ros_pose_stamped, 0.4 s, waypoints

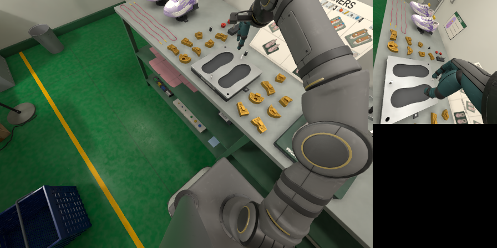R 419 437 1043, 0 0 -100, 71 70 0, 19, tips 12 17 104, 13 62 105, 5 36 63. Base. Head 50 66. Camera -20 203 1369, 26 31 -91, 77 -64 0
pose: {position: {x: 0.4191, y: 0.4370, z: 1.0426}, orientation: {x: -0.385, y: -0.923, z: -0.001, w: 0.003}}
gripper: {position: 0.0190}
thumb: {thumb_x: 0.0124, thumb_y: 0.0173, thumb_z: 0.1043}
index: {index_x: 0.0127, index_y: 0.0615, index_z: 0.1054}
middle: {middle_x: 0.0051, middle_y: 0.0364, middle_z: 0.0627}
base: {forward: 0.0000, left: 0.0000, turn_left: 0.000}
head: {pan: 0.872, tilt: 1.151}

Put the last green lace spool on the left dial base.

pose: {position: {x: 0.4179, y: 0.4384, z: 1.0421}, orientation: {x: -0.384, y: -0.923, z: -0.001, w: 0.002}}
gripper: {position: 0.0191}
thumb: {thumb_x: 0.0125, thumb_y: 0.0175, thumb_z: 0.1044}
index: {index_x: 0.0127, index_y: 0.0611, index_z: 0.1055}
middle: {middle_x: 0.0051, middle_y: 0.0363, middle_z: 0.0627}
base: {forward: -0.0551, left: 0.0461, turn_left: 0.002}
head: {pan: 0.870, tilt: 1.151}
